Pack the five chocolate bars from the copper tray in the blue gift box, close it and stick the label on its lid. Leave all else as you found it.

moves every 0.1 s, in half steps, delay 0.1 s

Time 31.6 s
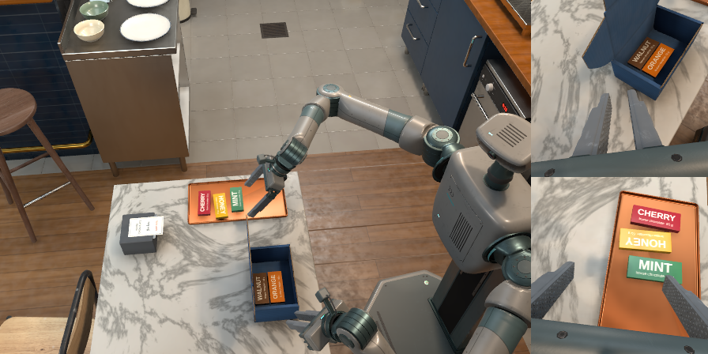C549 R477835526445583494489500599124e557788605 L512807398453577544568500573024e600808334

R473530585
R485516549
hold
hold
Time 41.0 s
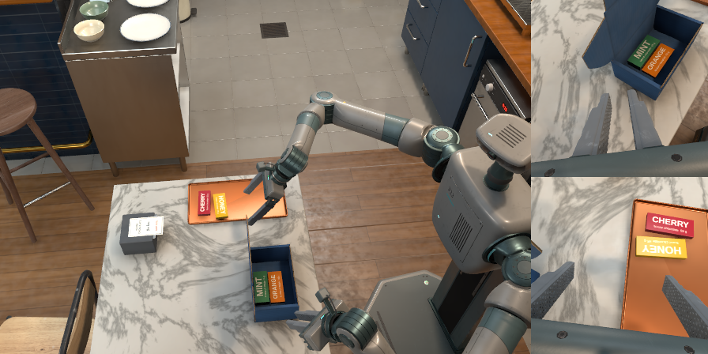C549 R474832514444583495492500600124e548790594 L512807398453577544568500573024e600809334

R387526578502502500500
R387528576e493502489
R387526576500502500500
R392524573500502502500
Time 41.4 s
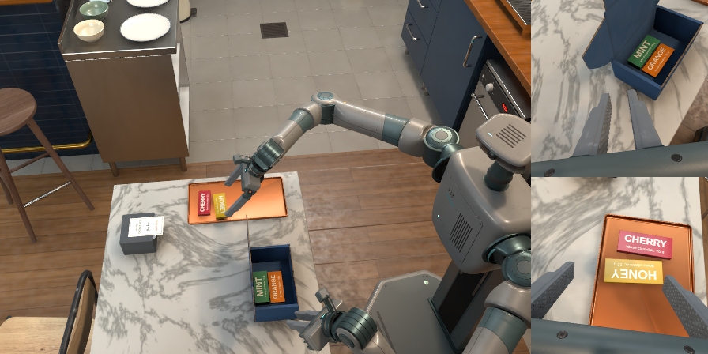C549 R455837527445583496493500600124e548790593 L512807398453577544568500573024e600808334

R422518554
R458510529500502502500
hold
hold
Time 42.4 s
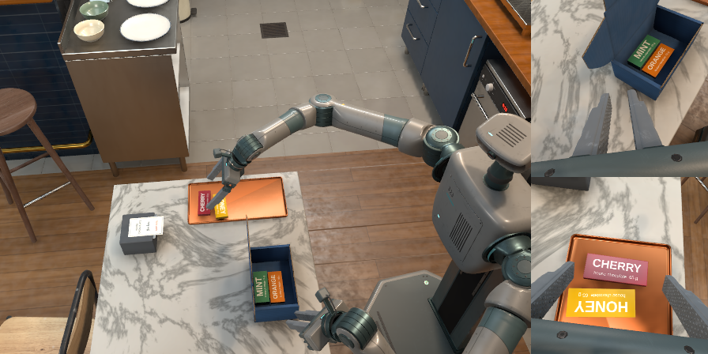C549 R443840535444583497495500600124e546791591 L512807398453577544568500573024e600808334

hold
hold
hold
R479534497
R455568494
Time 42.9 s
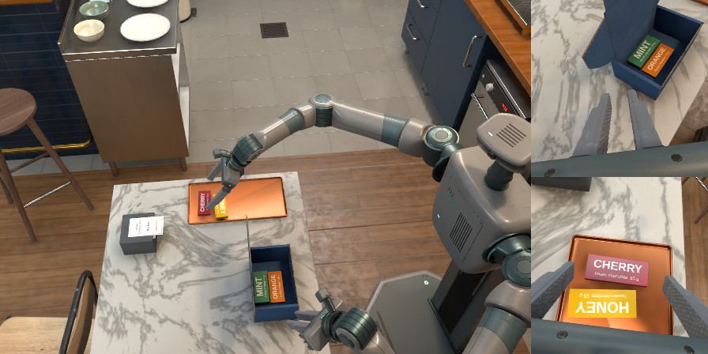C549 R442841534444583497495500600124e546791590 L513807398453577544568500573024e600808334

R449578494
R460562495
R479532497
hold
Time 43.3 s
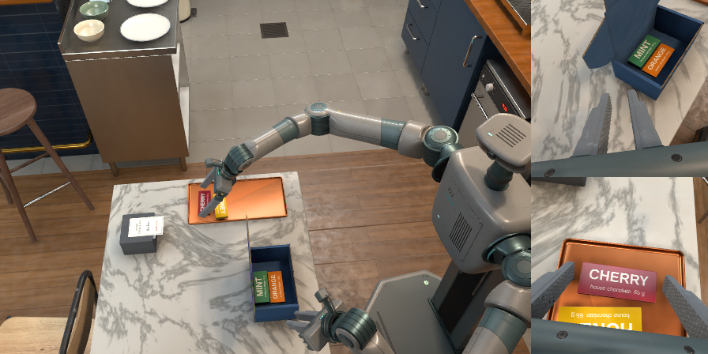C549 R435852534445583497495500600124e543796584 L512807398453577544568500573024e600808334

R500502500
R502500500500500502482
hold
hold
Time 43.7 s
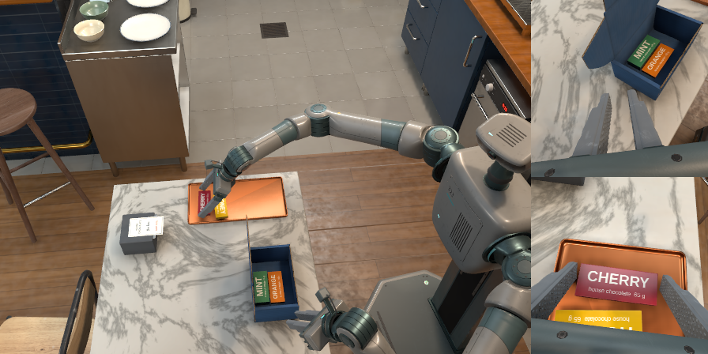C549 R434852534444583497495500600109e543796584 L512807398453577544568500573024e600808334

R502498500
R502492500
R505464497
R515432492
R545418475500500500500
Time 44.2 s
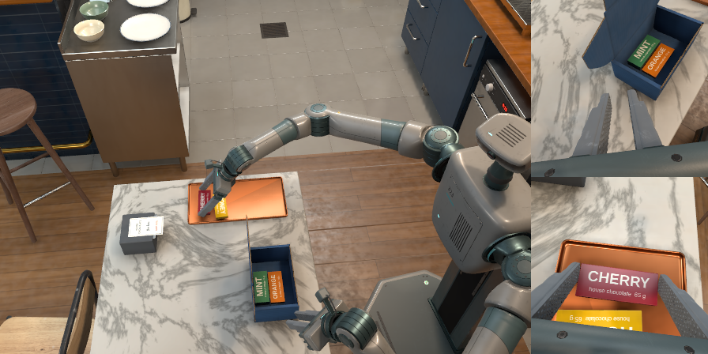C549 R435849533444583497495500600109e543795585 L512807398453577544568500573024e600808334

R580426456
R609444441
R622456434
R627462430e508488515
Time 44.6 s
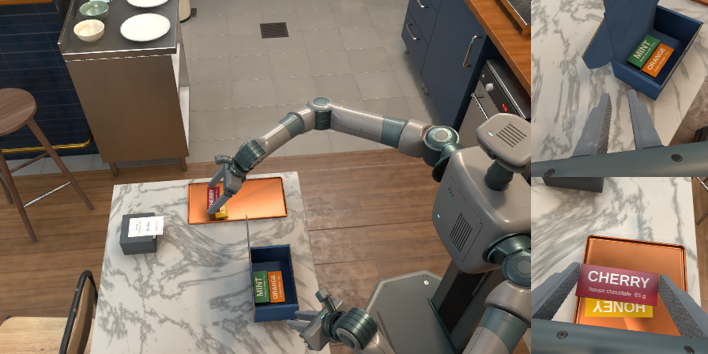C549 R449839525444583497495500600109e545792589 L512807398453577544568500573024e600808334

R629466428500498498500e504488509
R629468428e498486499
R629468428e494490493
R628468426e488492482
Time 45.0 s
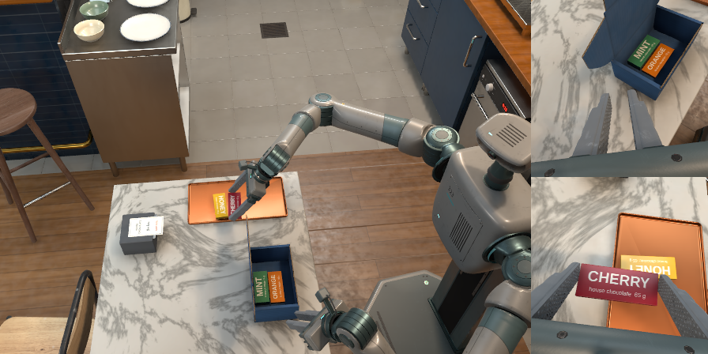C549 R469833514444583497494500600109e546789591 L512807398453577544568500573024e600808334

R625470419e478490466
R613474407
R600478394
R580482380500498498500
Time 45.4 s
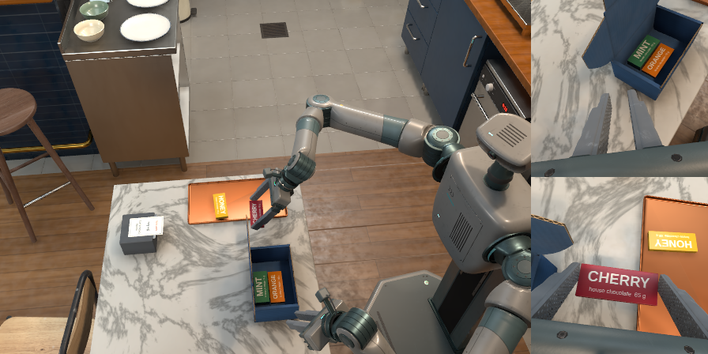C549 R487829500444583497494500600109e541788584 L512807398453577544568500573024e600808334

R563488368
R547492359
R535496356500498500500e453500355
R529498353e460490357
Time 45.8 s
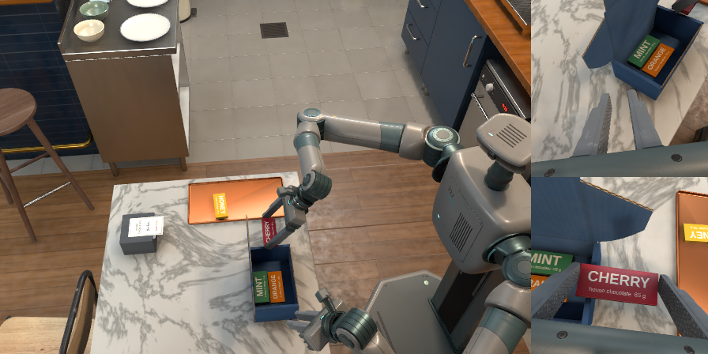C549 R495828478445583496493500600109e533788564 L512807398453577544568500573024e600808334

R526498352500496502500e468470358
R524498352e475466362
R522496361498496500500e485476368
R517498401e493486401
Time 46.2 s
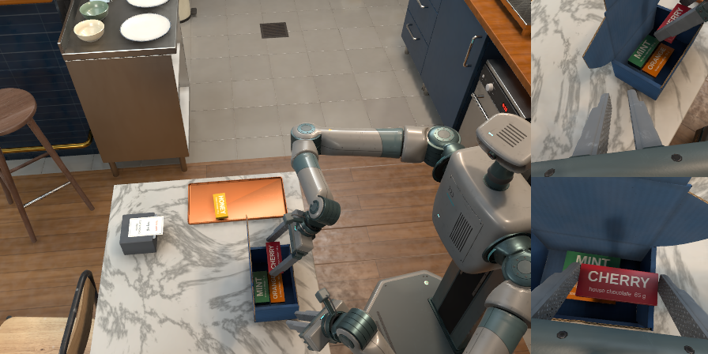C549 R499828454444583496492499600109e528784541 L513807398453577544568500573024e600808334

R512498446498498500500e498496447
hold
R503498497
hold
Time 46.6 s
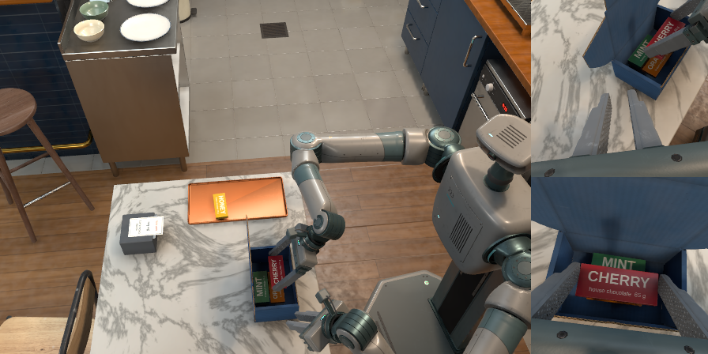C549 R500828447444583495491500600109e528783534 L512807398453577544568500573024e600808334

hold
hold
hold
R501498506
hold
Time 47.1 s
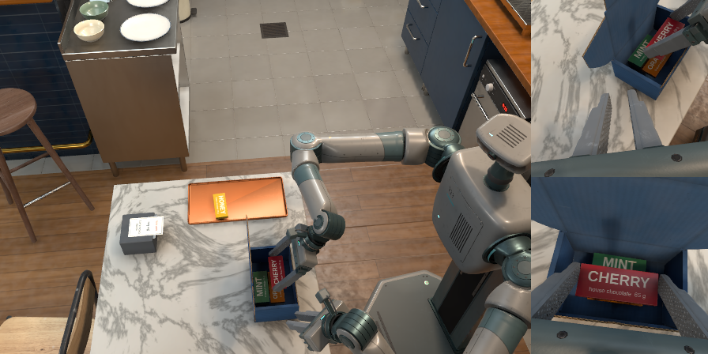C549 R500828447444583495491500600109e528783534 L512807398453577544568500573024e600808334

hold
hold
hold
R500532502
R499568502
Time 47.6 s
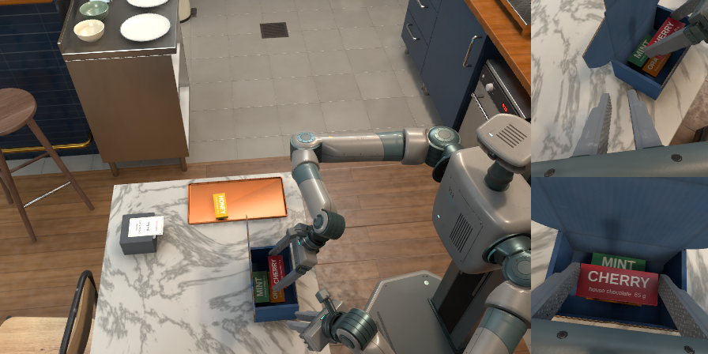C549 R500828447444583495491500600109e528783534 L512807398453577544568500573024e600808334

R499600504
R499606504
R501590504
R502566501500500500515
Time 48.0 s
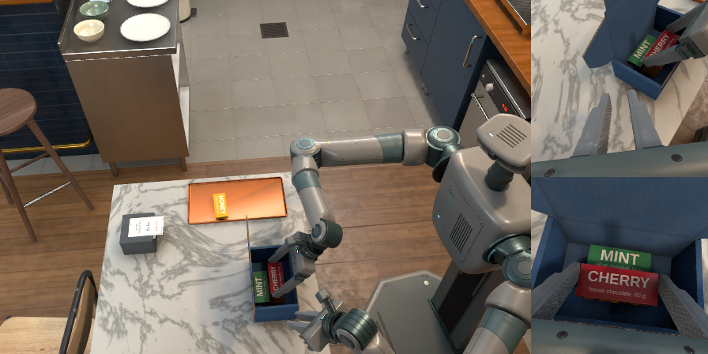C549 R499843448444583495491500600109e529793535 L512807398453577544568500573024e600808334

R502538501
hold
hold
R502500501
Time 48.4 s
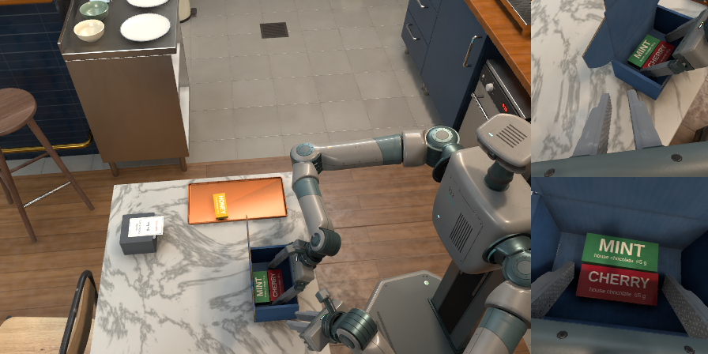C549 R499850448444583495491500600124e529797535 L513807398453577544568500573024e600808334

hold
hold
R502450501
R503404503
R503372514500504500500e491424504
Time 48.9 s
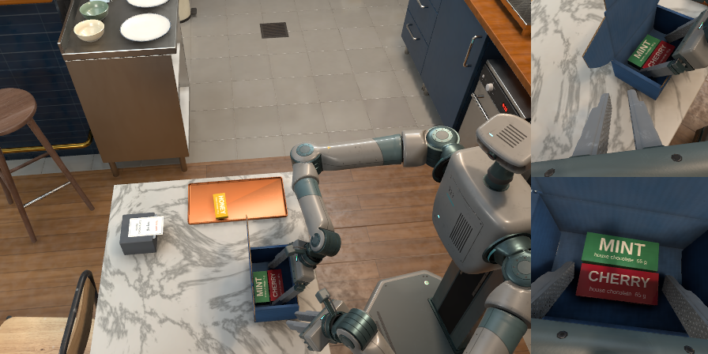C549 R499847447445583495491500600124e529793535 L512807398453577544568500573024e600808334

R506372532500510500500e493404512
R509398570500524500500e498388533 Le497500503
R513426606500538502500e503374557
R518448634500548502500e512372567
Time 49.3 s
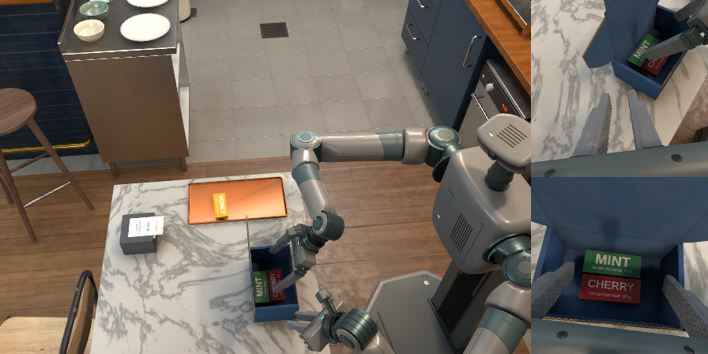C549 R500828453444583499498500600124e528777540 L513807398453577544568500573024e600808334

R518456646500552500500e521370571
R515462649502552500500e526386574
R509468648502554500500e530398575
R496478645502554500500e529426571
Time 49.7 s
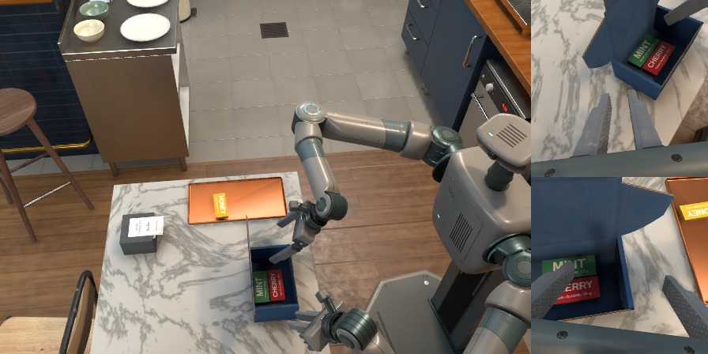C549 R503821476445582515525500597124e532757552 L513807398453577544568500573024e600808334

R481486642502554500500e530438567
R464498640502554500500e526466564
R448508636502554500500e521488561
R435518633500552500500
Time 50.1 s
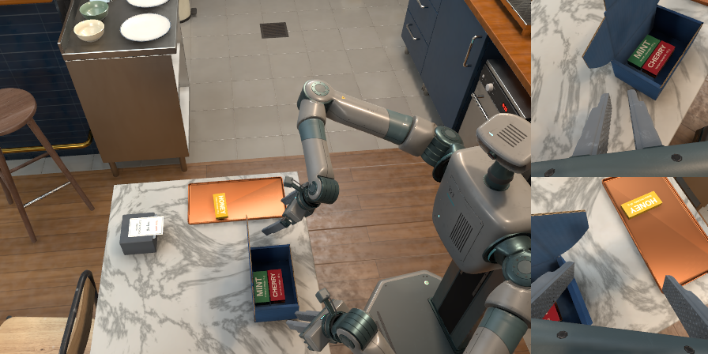C549 R499820498452582531553499585124e536750563 L513807398453577544568500573024e600808334

R424522627500552502500
R417528618502552501500
R414532603502552501500
R408540580502552501500
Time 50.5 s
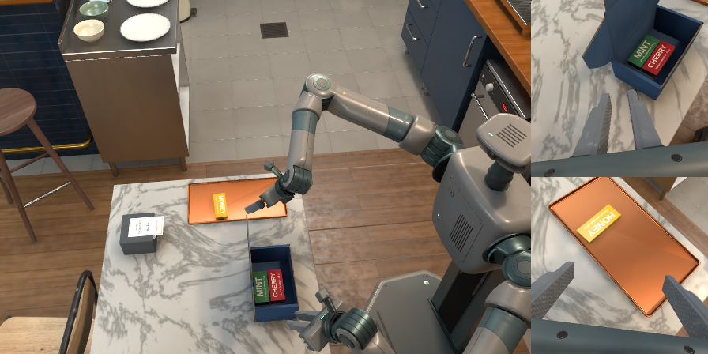C549 R487823518463582543575499566124e537754569 L512807398453577544568500573024e600808334

R402544556503552503460
R397550527503550503460
R395552507501548504460e460548384
R401550491501544504483e463556371
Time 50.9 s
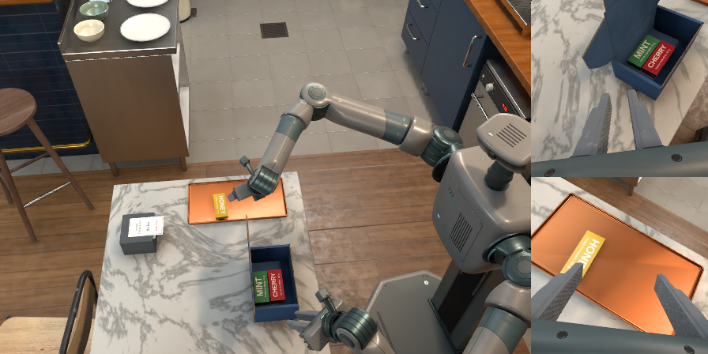C549 R471831527477581553591498541077e532761559 L512807398453577543568500573024e600808334

R412546484501538504500e470554365
R422542482501534504500e477560360
R442530483501524504500e484552381
R466518488
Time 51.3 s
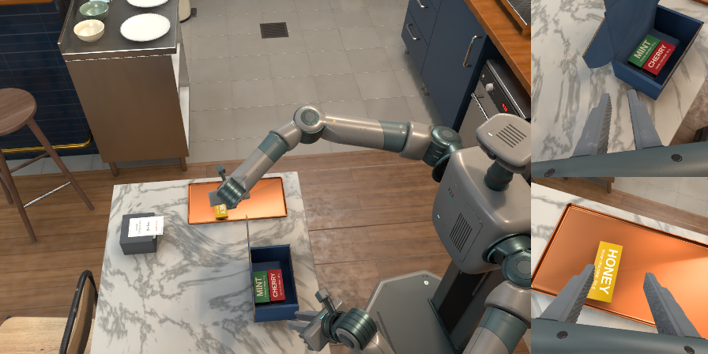C549 R456839525490581558598499520069e528769539 L512807398453577543568500573024e600808334

hold
hold
hold
hold
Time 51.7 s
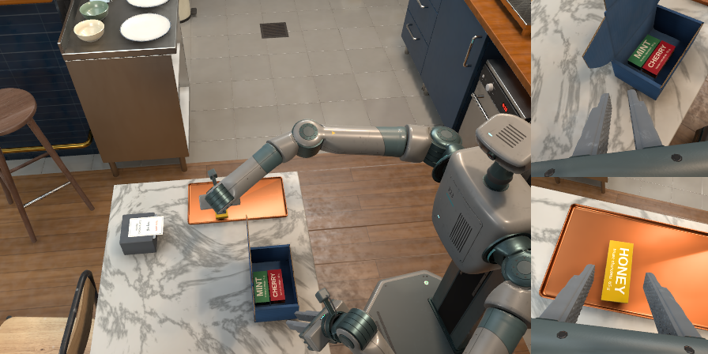C549 R453840524491581558599500516069e528771535 L513807398453577544568500573024e600808334

R498534525
R493566549
R493576557
R494560545
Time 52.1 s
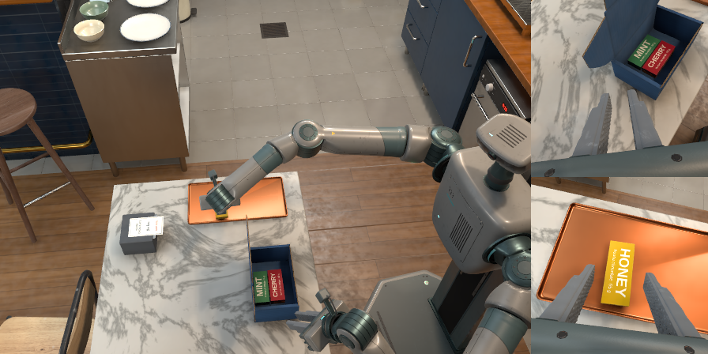C549 R452846528490581558599500517069e528775538 L513807398453577544568500573024e600808334

R498534527
hold
hold
R502500501500500500472
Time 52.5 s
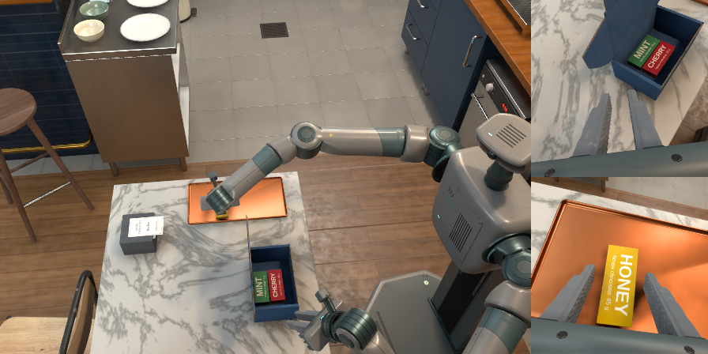C549 R452852533490581558599500517069e528778540 L512807398453577544568500573024e600808334

hold
hold
hold
R504492501
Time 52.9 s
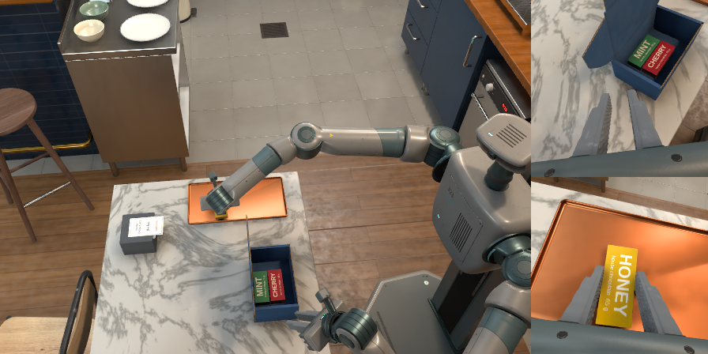C549 R452853533490581558599500516044e528778539 L512807398453577544568500573024e600808334

R508462500
R515430501500498500500
R529416501500486500500
R548422501500472500500
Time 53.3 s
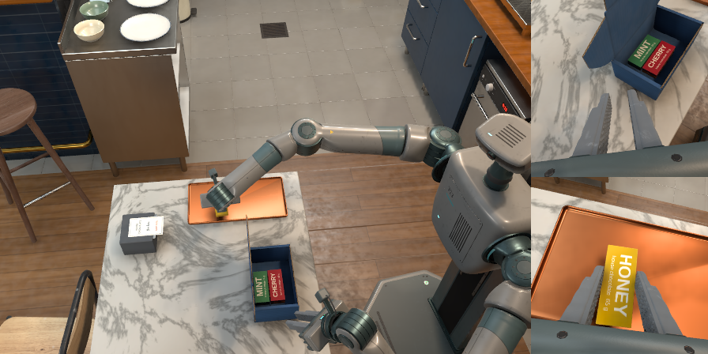C549 R453845532489581558598500519044e528773543 L512807398453577544568500573024e600808334

R566438499500460500500
R578448498500454498500
R584456492500450498500
R585460486500450498500
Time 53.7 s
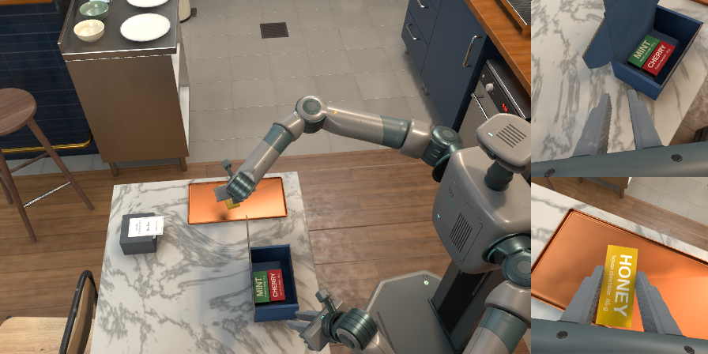C549 R464836532475580554591500542044e533763561 L512807398453577544568500573024e600808334

R586464473500448498500
R587466461500448498500
R588470438500448498500e518472531
R591474417500450498500e510470508
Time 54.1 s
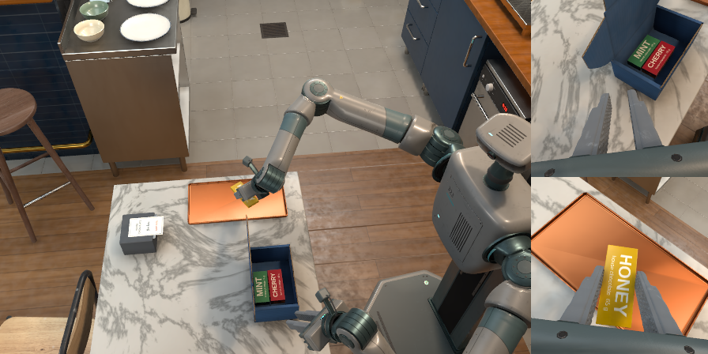C549 R477830526461581544575500566044e538758573 L512807398453577544568500573024e600808334

R590480394500450498500e500472482
R589486380500448498500
R584488371500448500500
R581490367500448500500
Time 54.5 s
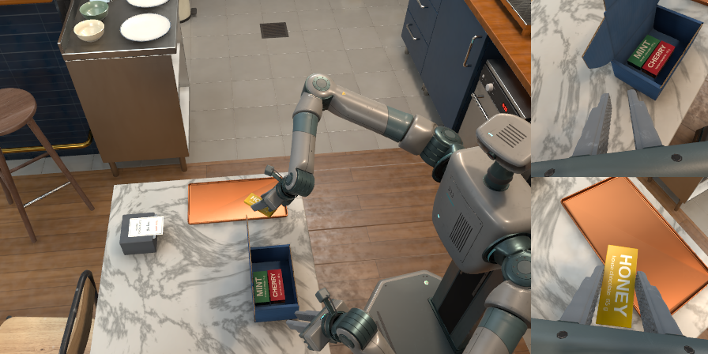C549 R491828509450581532554500584044e538754569 L512807398453577544568500573024e600808334

R570492364500448498500e481484430
R557494361500448498500
R537496355500450498500
R522498351500454500500
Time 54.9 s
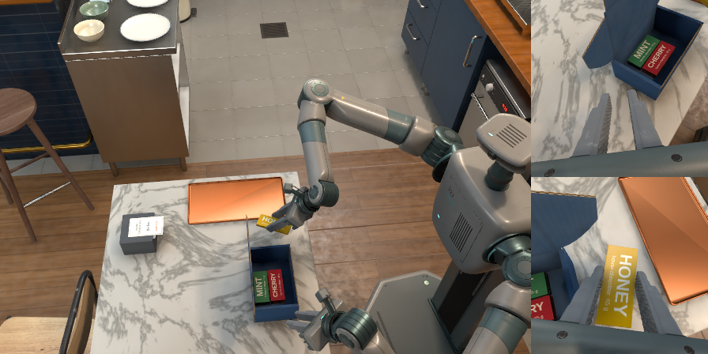C549 R500827486443581517528500596044e534751557 L512807398453577544568500573024e600808334

R503502347500456500500e481504402
R490502346498458500500e483508405
R481504344498458500500e487510404
R479502351498458500500e491514410
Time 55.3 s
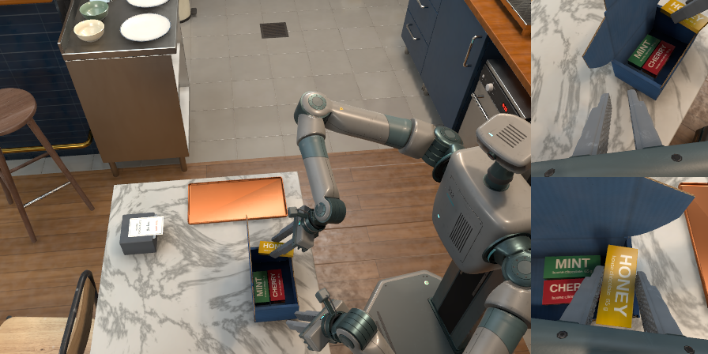C549 R499827461442581503505499600044e531752542 L512807398453577544568500573024e600808334

R484502389498468500500
R491500436
hold
hold
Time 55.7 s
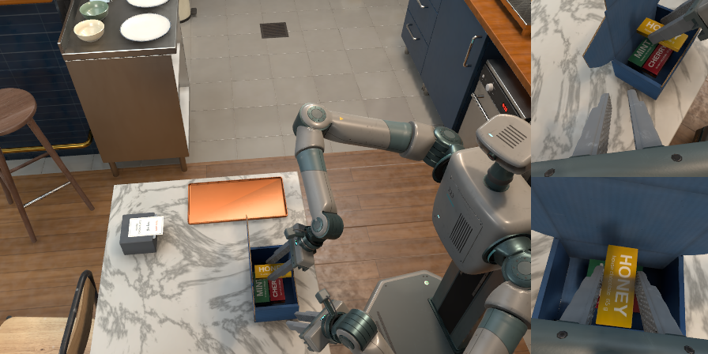C549 R497828447442581495491500600044e531753533 L512807398453577544568500573024e600808334

hold
hold
R500528502
R499558502
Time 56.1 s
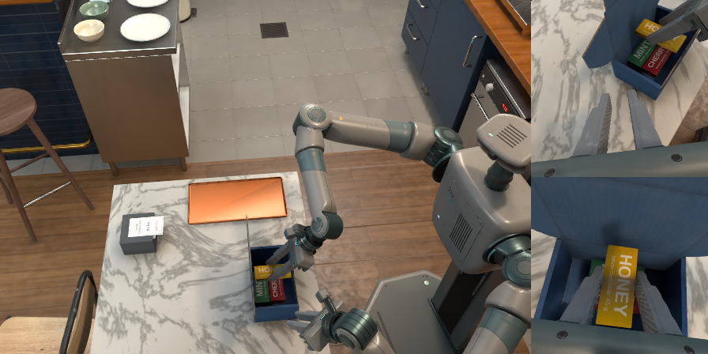C549 R497829447442581495491500600044e531754533 L513807398453577544568500573024e600808334

R497584503
R497590503e489558488
R499578502
R500558502500500502515
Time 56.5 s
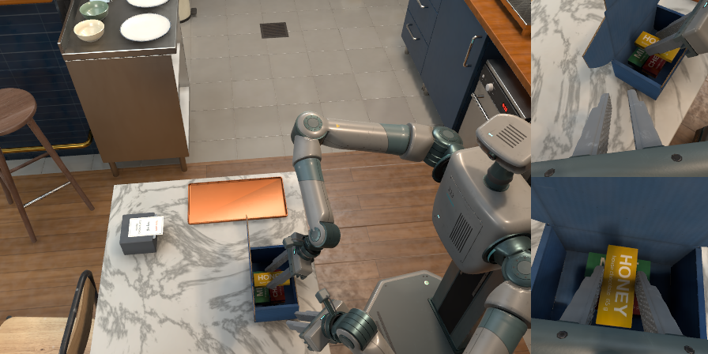C549 R496842447442581495491500600044e529762532 L512807398453577544568500573024e600808334

R500536502
hold
hold
R503500503
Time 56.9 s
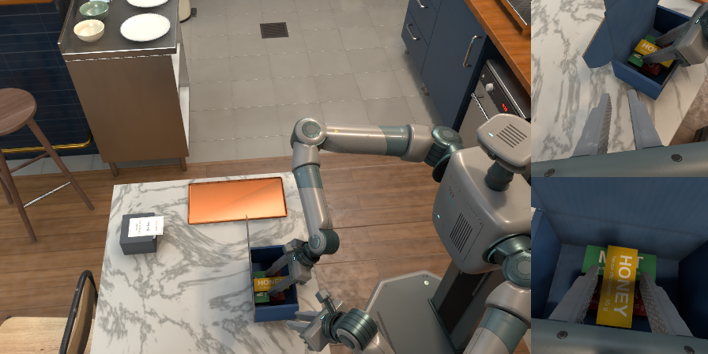C549 R496847447441581495491499600059e528765531 L513807398453577544568500573024e600808334

hold
hold
hold
R502452501
R503408503e509444510
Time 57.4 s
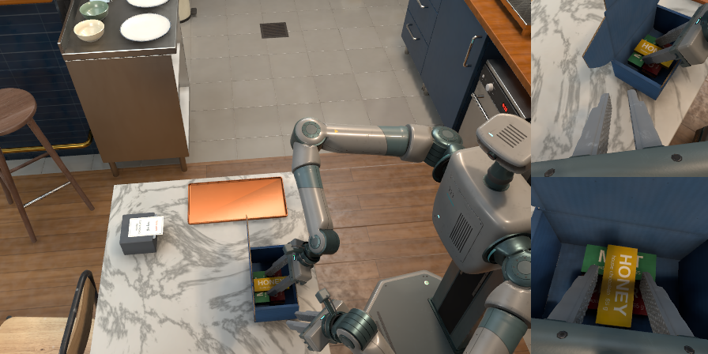C549 R496847447441581495491499600059e529765531 L512807398453577544568500573024e600808334

R502380508500494498500e513426528
R502384518503484497475e515430544
R499406529507472494500e515444562
R495428538508462492500e516458574
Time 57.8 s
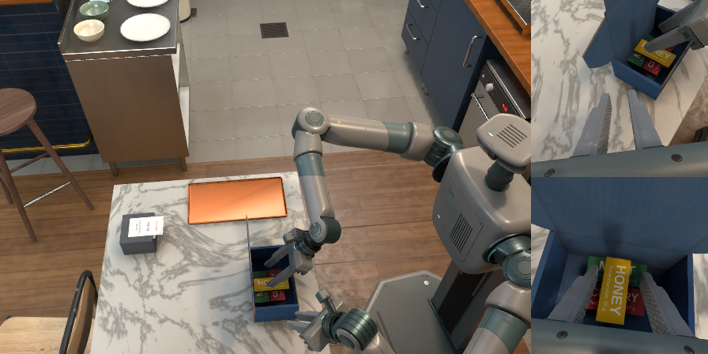C549 R496830448442581493486499599039e531753537 L513807398453577544568500573024e600808334

R494444543510456491500
R494448545512454489500
R495450547512452491500
R495450548512452491500
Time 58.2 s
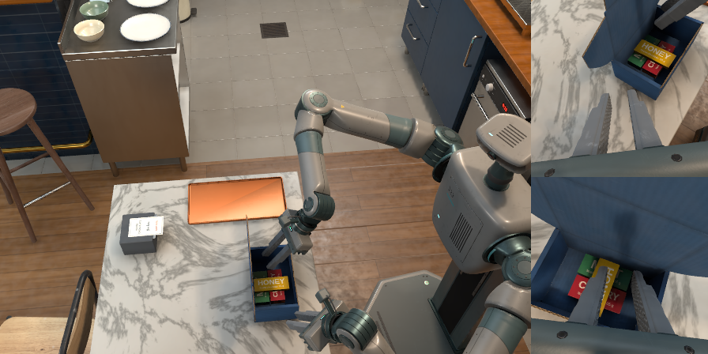C549 R495821455449585485463494593034e534748550 L512807398453577544568500573024e600808334

R496452550512452491500
R496452550512452489500 L497496505500502500510
R496452550512452489500 L475494516493512496500
R497452548512452489500 L449490529486522493500
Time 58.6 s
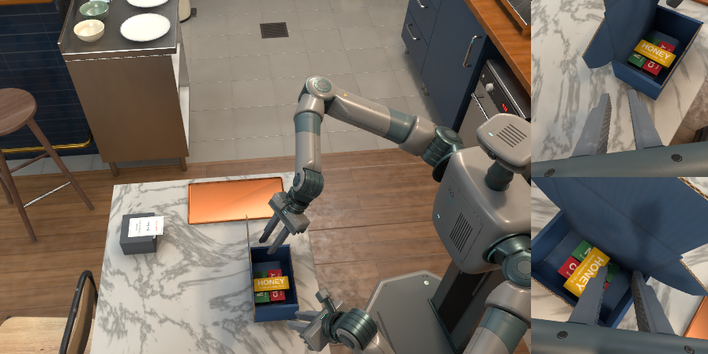C549 R494813463459589479440491579034e537746562 L512807398453577544568500573034e599808335

R495452548512452491500 L429486540479530491500
R493458549512452491500 L422484545475534490500
R488460546512452491500 L429484540474536488500
R486464543512452489500 L440486533474536488500
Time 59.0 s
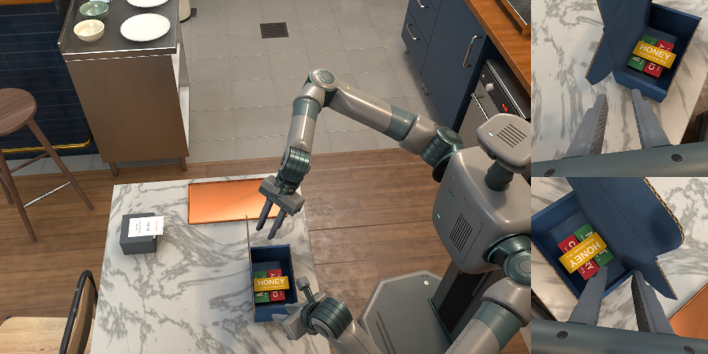C549 R493806470470592475420490560034e540746569 L501805404465584542580503560034e583798346

R482472537512452489500 L454488523475536490500e429420573
R477478532512450491500 L465492519475536490500e445412561
R475486526512450491500e491504478 L472492513475536490500e454408556
R472490521512450491500e485506464 L476492510475536490500e457408562
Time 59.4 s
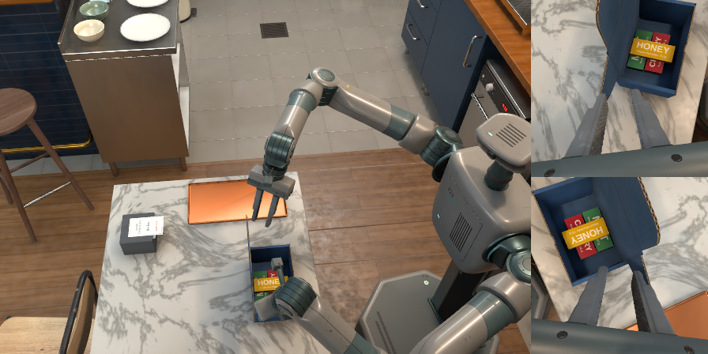C549 R489802476483595475407492536034e539747569 L493804409479591536591504542034e574784356

R470492520512452491500 L476490510475536490500e459410569
R465498517512452491500 L475490508475536490500e459414580
R460502514512452491500 L475490508475536490500e456418593
R460506512512454491500 L475490508475534492500
